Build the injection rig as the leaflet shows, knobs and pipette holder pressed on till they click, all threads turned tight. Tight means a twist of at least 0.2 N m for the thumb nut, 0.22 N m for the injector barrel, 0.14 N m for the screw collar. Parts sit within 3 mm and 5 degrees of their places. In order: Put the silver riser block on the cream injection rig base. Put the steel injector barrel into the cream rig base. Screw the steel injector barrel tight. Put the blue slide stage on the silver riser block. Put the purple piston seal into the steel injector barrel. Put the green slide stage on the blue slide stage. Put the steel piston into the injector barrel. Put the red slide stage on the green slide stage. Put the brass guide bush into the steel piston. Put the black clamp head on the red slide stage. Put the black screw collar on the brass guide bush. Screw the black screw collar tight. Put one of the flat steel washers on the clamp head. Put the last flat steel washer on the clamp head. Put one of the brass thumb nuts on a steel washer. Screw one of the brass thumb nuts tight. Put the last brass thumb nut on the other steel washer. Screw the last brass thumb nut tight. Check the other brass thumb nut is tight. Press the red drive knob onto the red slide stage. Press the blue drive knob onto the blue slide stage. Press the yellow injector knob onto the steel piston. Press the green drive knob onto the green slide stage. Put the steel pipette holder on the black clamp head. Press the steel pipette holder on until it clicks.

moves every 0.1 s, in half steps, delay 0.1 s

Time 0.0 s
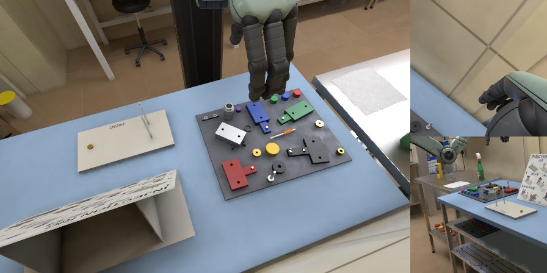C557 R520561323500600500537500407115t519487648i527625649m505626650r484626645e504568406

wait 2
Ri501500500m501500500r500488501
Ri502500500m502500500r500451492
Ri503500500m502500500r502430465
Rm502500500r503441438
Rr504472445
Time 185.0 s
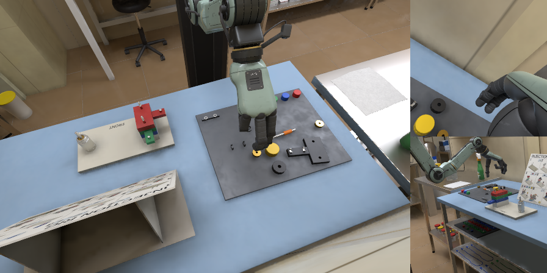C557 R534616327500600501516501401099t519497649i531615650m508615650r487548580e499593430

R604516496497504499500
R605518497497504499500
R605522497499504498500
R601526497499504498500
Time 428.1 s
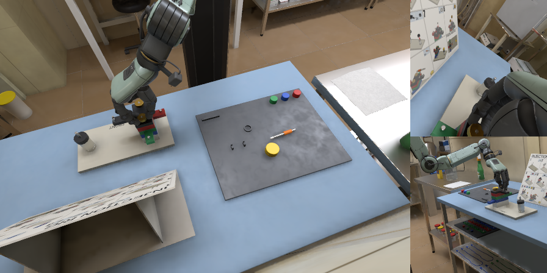C557 R453619339500600499400500491015t519539648i531574650m508572649r487552567e484572430

R499500498502584499500
R499500498504574498500
R500500500504542498500
R498500501502514499500
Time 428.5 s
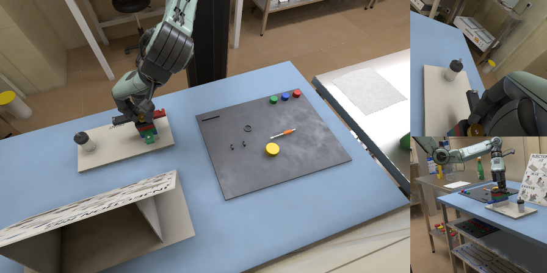C557 R453619339499600499411499546015t518539648i531573650m508573649r487552567e484563415

R498498501501502497500
hold
Rt502511497i499494498m500496498
R500500500502498499500t500503499i500498499m500499499
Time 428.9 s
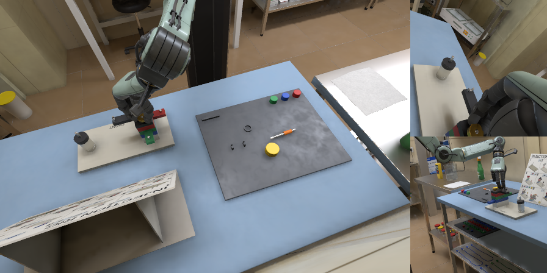C557 R453619339500600500413500548015t518539648i531573650m508573649r487552567e483563414

Rt500499500i500501500m500501500
R500500500500496500500
R500500500500494500500i500501500m500501500
R500500500500494500500t500499500i500501500m500501500
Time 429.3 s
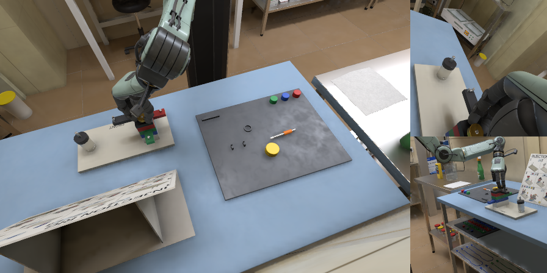C557 R453619339500600500411500546019t518537648i531575650m508574649r487552567e484564415

R500500500499486498500t500497500i500504500m500504500
R501502502499458498500t500496500m500505500
R501502502500432500500t500498500
R500500504500420500500r500499501
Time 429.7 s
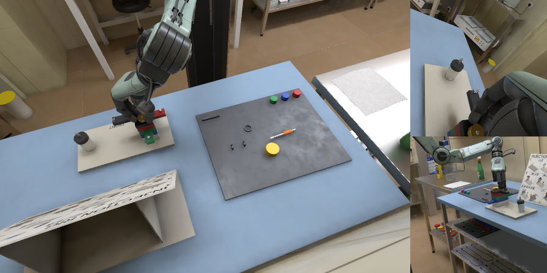C557 R453619339501600500403500525026t518534648i531578650m508578649r487552567e484569424

R499500503498418501500i500501500r500499504
R499500503498420501500t501500500r500498507
R501500502498424501500t501499500i499501500r500497508
R498502501498430501500r500499507
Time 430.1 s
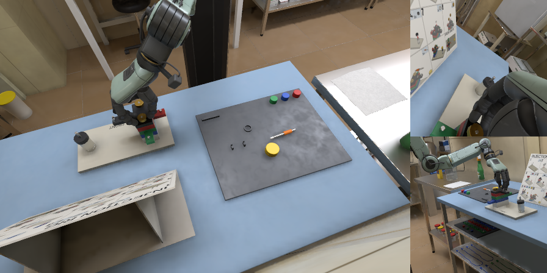C557 R453619340500600501407500464027t518533648i531579650m508579649r487550572e483576441

R498502501497432499500r500500505
R498500501497436499500r500500503
R499500503499440498500
R500500500499440498500r500500501
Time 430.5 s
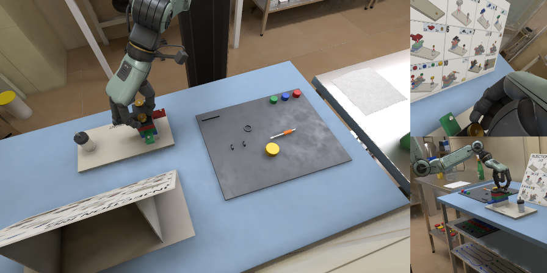C557 R452619340500600500437500423028t519533648i530580650m508579649r487548579e481578450

R498500501497440499500
R498500501498442501500
R498500501500442500500
R500500500499442498500
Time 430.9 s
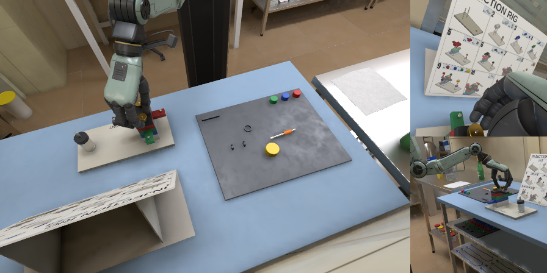C557 R452619340499600500478500402028t519533648i530580650m508579649r487549580e478578451

R499500498499442498500
R497500499499440498500
R498500501501438497500
R498500501502434499500
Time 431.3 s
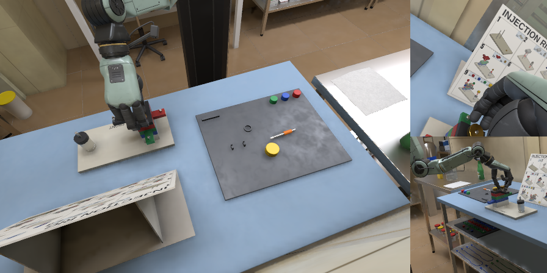C557 R452619340500600500524500403028t519533648i530580650m508579649r487549580e473576445

R497500499500430500500
R499500498501426497500
R499500498502422499500
R497500499502418499500
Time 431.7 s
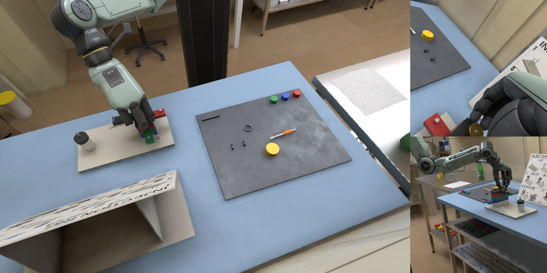C557 R452619339500600499572500430028t519533648i530580650m508579649r487549580e464570431

R500500500502416499500
R500500500502414499500
R500498500502416499500
R502498499502442499500m501501501
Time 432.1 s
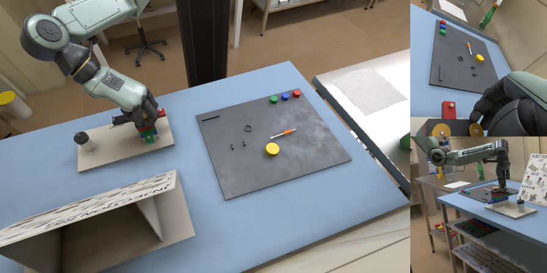C557 R452619339500600499599500489028t519533648i530580650m508579649r487549580e457558414

R502498499
R501500502503496501500
R499498503
Rm500499499
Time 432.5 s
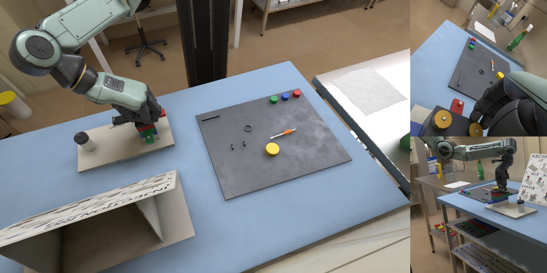C557 R452619339500600500600500507028t519533648i530580650m508580650r487549580e457556410

Rt500503500i500497500m500495499
Ri500496500m500495500
Rt500503500i500496500
Rt500503500i500496500m500496500
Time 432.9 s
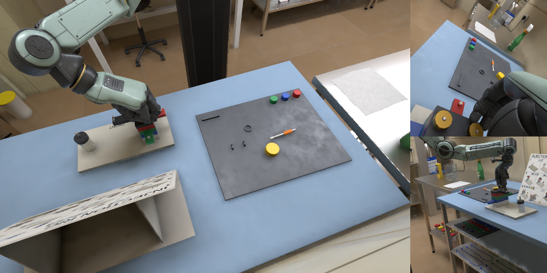C557 R452619339500600500600500507022t519535648i530577650m508576650r487549580e457556410

Ri500495500m500495500
Rt500499500i500499500m500499500
Rt501506499i500497499m499497499r500500499
Rt501513497i499495498m499495497r500500496
Rt502517495i499492497m499492496
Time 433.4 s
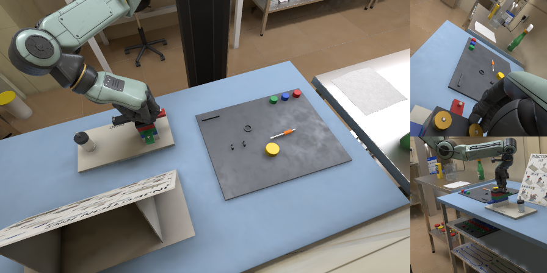C557 R452619339500600500600500507019t519536648i531575650m508574650r487549579e457556410

R500500500500502500500r500500496
R500500500500526500500t502516495i499491497m500491497r500500497
R500500500500560500500r500500497
R501500502500578500500r500500497
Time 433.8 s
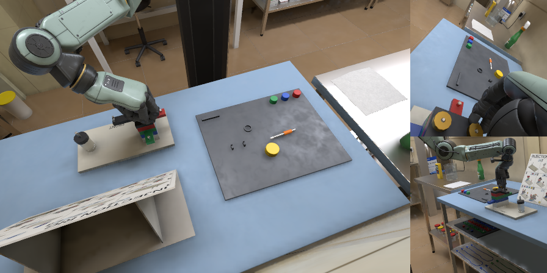C557 R452619339500600500600500492016t519538648i531574650m508573649r487549574e458560416

R501500502500586500500r500501497
R501500502500588500500
R501500502498584501500r500501497
R501500502498580501500
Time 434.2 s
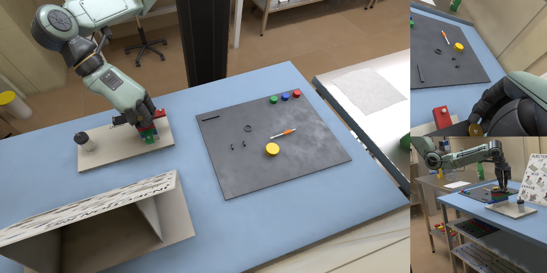C557 R452619339500600501574500433016t519538648i531574649m508573650r487550571e466571434

R501500502500576500500
R503500501500570500500i498492498r500502498
R502502499499566503500
R500500500499562503500
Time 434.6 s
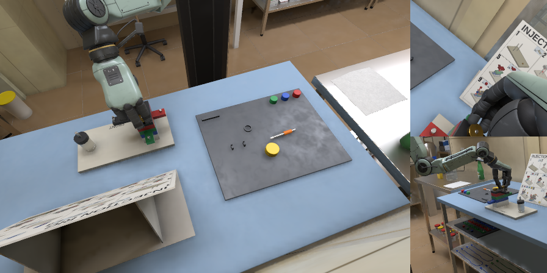C557 R452619340501600501526500404016t517538648i531572649m508574650r487551568e474576446

R500500500498542501500t506517495
Rt507512497i499495498m500493497
Ri499496499
Rt507513497i498495499m499492497
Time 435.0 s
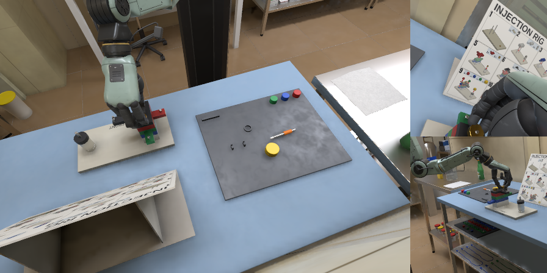C557 R452619340500600500502500400015t517538648i531572649m508573650r487552567e476577449

R500500500500502500500t506517495i498493498m499491496
R500500500500522500500t507526491i497488496m499487494r500500501
R500502500501544502500t507528490i497487495m500486494
R500500500501556502500i497487495
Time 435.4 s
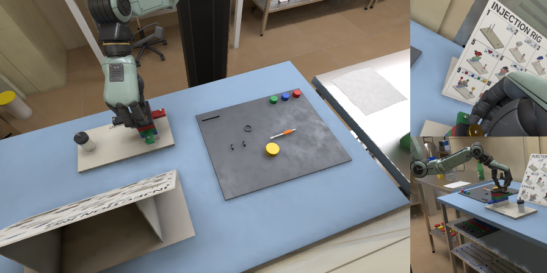C557 R452619340500600500490500400014t518539648i531572650m508572649r487552568e478578451

R500500500500558500500t507521494i498490497m499489496r500500499
R500502500500558500500t507520494
R500502500500560500500t508522493i498489497m499488495
R500502500502562499500t509526491i497488496m500486494
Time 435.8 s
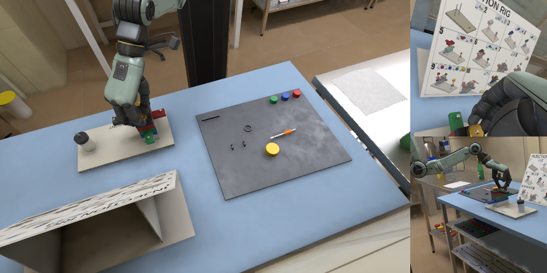C557 R453619340500600499449500414014t517539648i531572650m507573650r487552567e481578451

R500502500503562501500t509529489i497486495m500485493
R500502500503564501500
R498502501502570499500t510529489
R498502501502574499500t512528489m499484492
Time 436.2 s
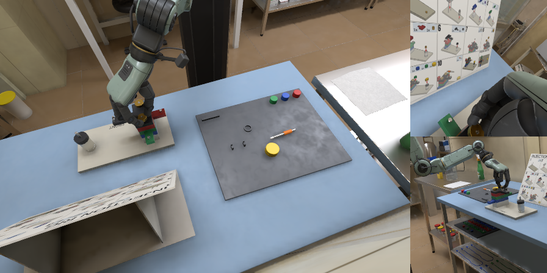C557 R453619339500600500414500448013t515540648i531570650m508573650r487552567e483576442

R499502503501560502500
R499500503501532502500t514529489i497488495m498483492
R499500503502510499500
Rt516529489
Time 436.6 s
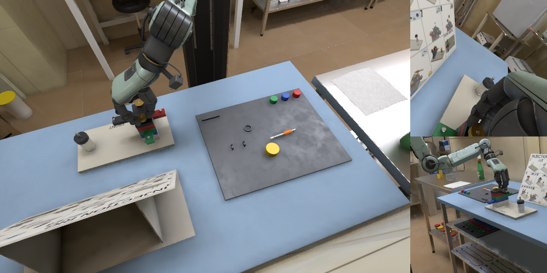C557 R453619339499600499402499481013t513540647i532569649m508574650r487552567e484574435

hold
Rt510516495i498493497m500490496
R497500503502500499500t501501500i500499500m500499500
R497500503499498498500t500499500i500501500m500501500
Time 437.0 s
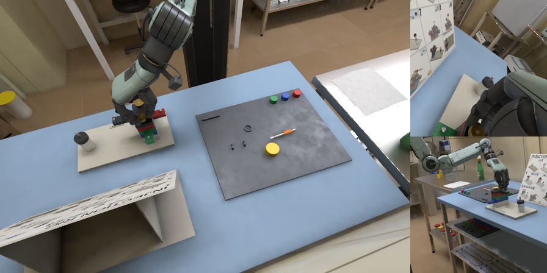C557 R453619339499600500402499480014t513539648i533570649m507574650r487552567e484573435

R499500503499496498500
R499502503500496500500t501500500i499501500m500501500
R499502503500494500500t501500500i499500500m500501500
R501500502499478498500t501496500i499503500m500505500
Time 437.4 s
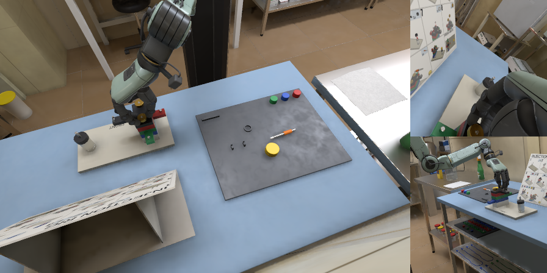C557 R452619339499600500403499477018t513537648i533573650m507575650r487552567e484574436

R500500500501450497500t504494500i499507500m501506500r500498505
R500500500500432500500t505495501i499508500r500496508
R501500502498428501500t504498501i498508500m501503500r500498509
R500500500497430499500t503500501r500499507
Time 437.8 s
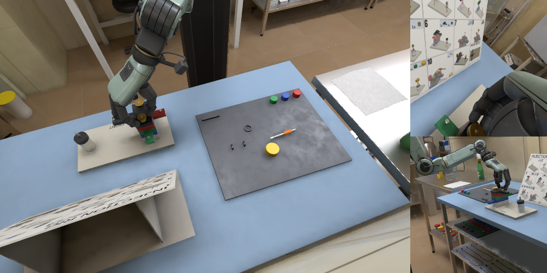C557 R453619340499600501422500437030t518532649i531581650m508581650r487548574e482577446

R499500498497434499500i499502500r500500505
R499500498497438499500i500499500
R499500498497440499500i501497500m500499500
R497500499497440499500
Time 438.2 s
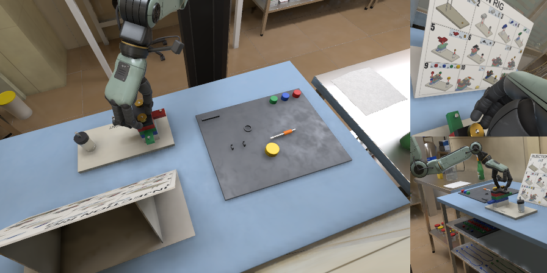C557 R453619340500600501460501408030t520533649i530581650m508581650r487548579e480578451

R498500501497440499500
R498500501497442499500t499499499
R500500500498462501500
R504500498t498499500
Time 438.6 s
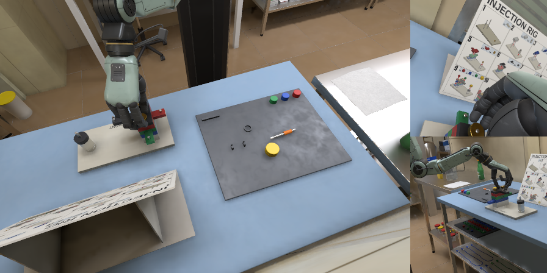C557 R452619340500600500497500400028t520533648i531580650m508580650r487548579e477578450

R504500500499498498500t499499500i500501500
Rt500503500i500499500m500498500
Rt501507499i499497500m500496499r500500497
Rt501509498i499496499r500500496
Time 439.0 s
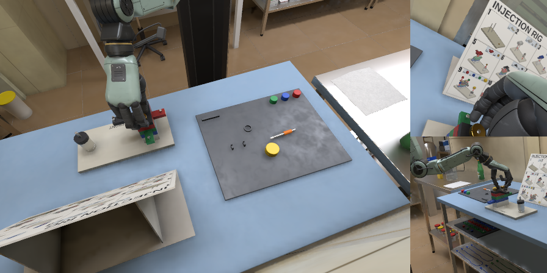C557 R453619340500600500498500400025t519535648i531579650m508579650r487548579e477578450

Rt501505499m500497499
Rt500495501i501501500m500501500r500500503
R500498500i501499501
hold
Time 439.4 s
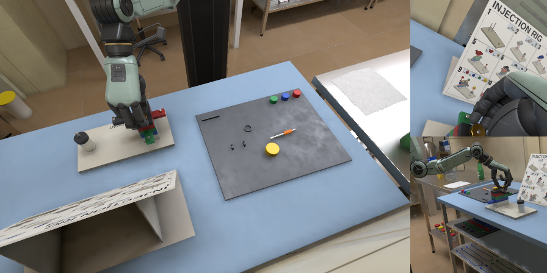C557 R453619340500600500498500400024t520535648i531578649m508579650r487548579e477578450

Ri500497500
Ri500495500
hold
Ri500496500
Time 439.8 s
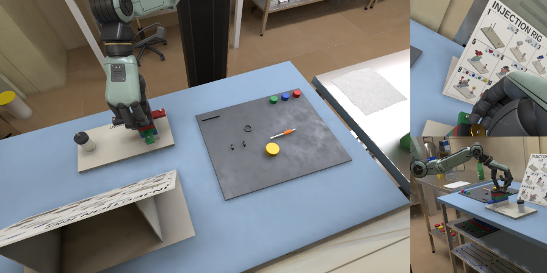C557 R453619340500600500498500400024t519533648i531573650m508579650r487549580e477578450

Rt501510498i499496499m500496499r500500499
Rt502524493i498490496m499489496r500500497
Rt504536486i497483493m499483493r500500496
Rt503529488i497485494m499486494
R500498500500518500500t502522492i498488496m500488496r500500497
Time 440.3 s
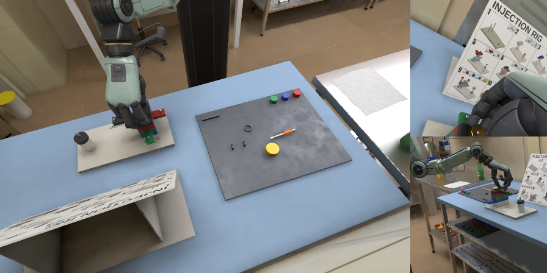C557 R453619340500600500498500400014t520541647i531571649m507576649r487549576e477578450

R499500498500542500500r500500497
R499500498501556502500r500500497
R499500498501558502500t504524492m499487495r500501497
R499500498500558500500t506522492r500501497
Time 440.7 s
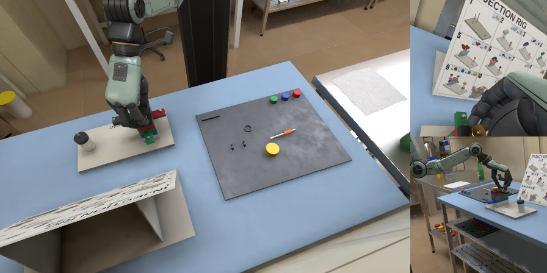C557 R453619340500600500466500406013t516541647i531570649m508577649r487549573e480578451

R498500496500560500500t509523492r500501497
R497500497501562502500t511527489i497489495m500484493r500501497
R497500497501564502500t513531487i497487495m500482492
R497500497500566500500t515533486i496487494m499481491r500501498
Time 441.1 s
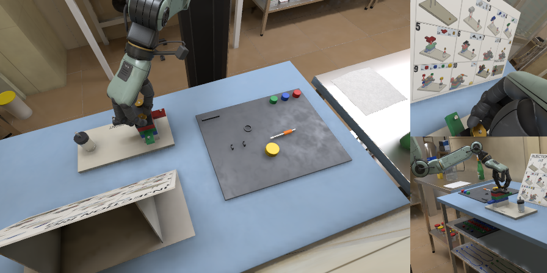C557 R454619339500600500428500431012t512541646i531567648m508577649r487550569e482577447

R495498498502570499500r500501499
R495500498503574501500t516533485
R494498502503556501500t517534485i497488495m500480491
Rt507534485i498489496m500477490
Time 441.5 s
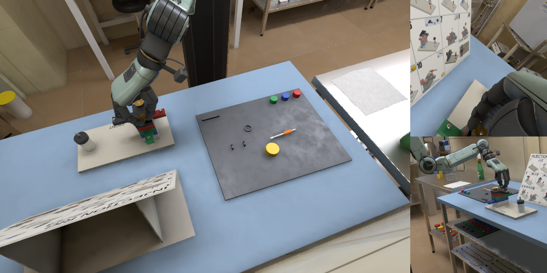C557 R454619338500600499403499475006t524545646i529563647m507577649r487551568e484574435

Rt498524490i499489496
R498498512502502499500
Rt497526488i498488495m499477489
Rt497524489m499478490
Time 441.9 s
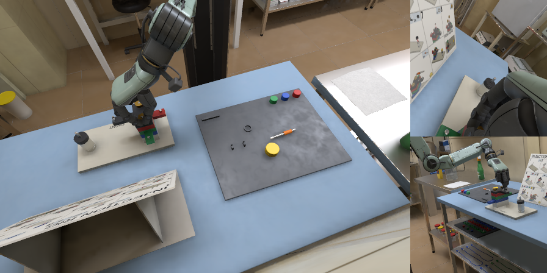C557 R453619337499600499402499481002t528548646i530562647m508576650r487551568e484573434

Rt498511496i499495498m500490496
Rt501500500i500501500m499500500
Rt500499500m500501500
Ri500501500
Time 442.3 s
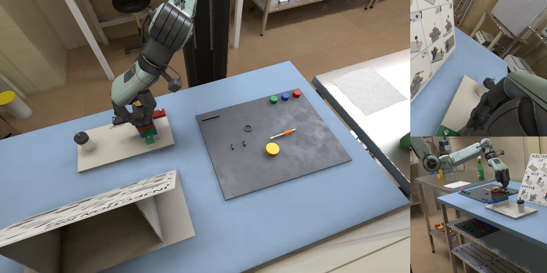C557 R453618338500600499402499481004t529547646i530563648m508577650r487551568e484573434

Ri500501499m500500499
Rt499499500i500502500m500501499
Rt497492500i500508500m499505499r500499502
Rt493487502i500515502m500506500r500498506
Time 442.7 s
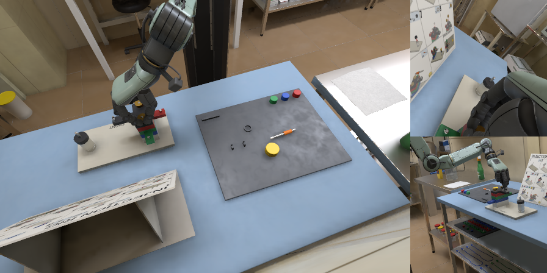C557 R453619338500600499402499481009t528544646i531565647m508580650r487551568e484573434

Rt492487502i500519503r500499506
Rt494493502i499514502m500501500r500499507
Ri500503501m500498500r500499506
R502502499502496499500i500497500m500497500r500499505
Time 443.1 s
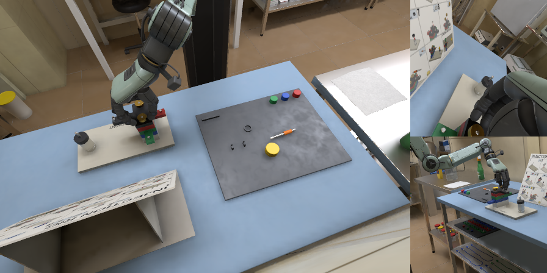C557 R453619339500600500402500481033t520532649i530584650m508584650r487549577e484573434

Rm500497500
R500500500500496500500m500497500
R500500500500494500500
R500500500500492500500
